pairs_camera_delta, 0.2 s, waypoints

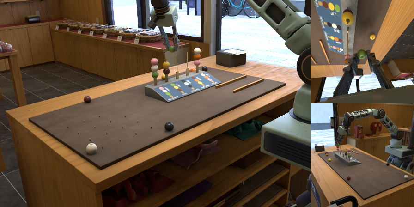R 72 -251 1448, 24 65 72, -91 -11 40, 28. Base. Camera 468, -5 -93 -35

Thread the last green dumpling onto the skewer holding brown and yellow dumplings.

position x=-18 y=-6 z=-50 rotation rx=-0.2 ry=+3.4 rz=+0.9 grip=-6 | base forward=+0 left=+0 turn_left=+0.0
